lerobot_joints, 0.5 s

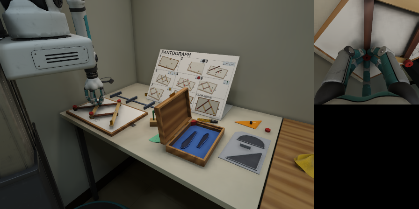R joints -63 59 111 1 10 -136, 257 389 833, 0 0 -100, -95 -31 0, 17, tips 0 -17 146, 16 -6 146, 10 13 146, -9 13 146, -16 -5 146. Torso joints 863. Base. Camera 35 -615 1266, 48 76 -43, 84 -54 -2
{"j1.pos": -62.9, "j2.pos": 59.3, "j3.pos": 110.5, "j4.pos": 0.9, "j5.pos": 10.0, "j6.pos": -135.9, "grip.pos": 11, "thumb_x.pos": 0.0, "thumb_y.pos": -17.2, "thumb_z.pos": 146.0, "index_x.pos": 16.3, "index_y.pos": -5.9, "index_z.pos": 145.8, "middle_x.pos": 10.1, "middle_y.pos": 13.2, "middle_z.pos": 146.2, "ring_x.pos": -9.2, "ring_y.pos": 13.1, "ring_z.pos": 146.2, "little_x.pos": -15.6, "little_y.pos": -4.9, "little_z.pos": 146.2, "t1.pos": 863.0, "forward.pos": 0.0, "left.pos": 0.0, "turn_left.pos": 0.0}

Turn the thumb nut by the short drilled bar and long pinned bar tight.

{"j1.pos": -63.0, "j2.pos": 59.4, "j3.pos": 110.4, "j4.pos": 0.0, "j5.pos": 10.1, "j6.pos": -74.6, "grip.pos": 2, "thumb_x.pos": 0.0, "thumb_y.pos": -11.7, "thumb_z.pos": 143.1, "index_x.pos": 8.7, "index_y.pos": -3.3, "index_z.pos": 142.0, "middle_x.pos": 4.6, "middle_y.pos": 6.0, "middle_z.pos": 141.7, "ring_x.pos": -4.3, "ring_y.pos": 6.0, "ring_z.pos": 141.7, "little_x.pos": -7.4, "little_y.pos": -2.4, "little_z.pos": 141.4, "t1.pos": 863.0, "forward.pos": 0.0, "left.pos": 0.0, "turn_left.pos": 0.0}
